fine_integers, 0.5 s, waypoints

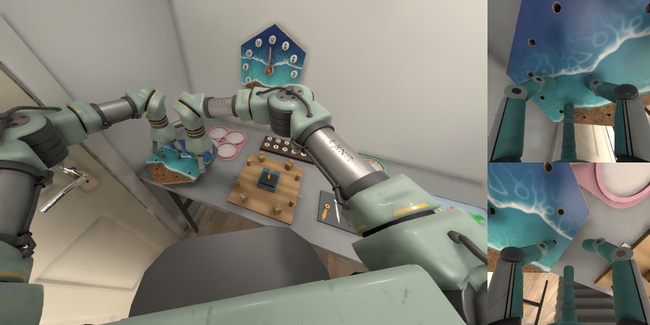R 541 81 69, 0 0 -100, -52 -86 0, 48, tips 0 -32 147, 27 16 147, -28 16 146. L 625 221 65, 5 7 -100, -52 -85 -9, 49, tips 0 34 147, 27 -16 147, -28 -16 147. Base. Camera 105 -10 560, 64 -10 -76, -15 -99 0
54104,8097,6936,-30242,8418,35,4789,0,-3205,14674,2744,1565,14679,-2788,1609,14634,62490,22095,6547,-29449,8262,-422,4894,0,3386,14746,2713,-1592,14682,-2785,-1594,14665,0,0,0

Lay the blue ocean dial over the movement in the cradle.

54172,8939,6869,-30158,8772,46,4781,0,-3162,14699,2771,1588,14688,-2793,1622,14628,67129,29090,6827,-28382,8342,-765,4850,0,3233,14693,2739,-1619,14691,-2814,-1562,14685,13,-20,-5
